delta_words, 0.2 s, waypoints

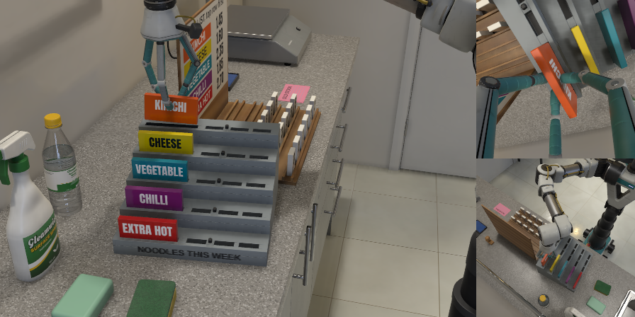R -136 513 1137, 4 100 9, -91 7 -40, 16, tips 0 -15 199, 12 7 199, -13 7 200. Base. Camera 728, 0 49 87, 100 0 0

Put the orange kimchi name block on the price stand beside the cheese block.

R down 1 away 1 tipaway 0 close 14t500503499i491494497m503501499 B500499500
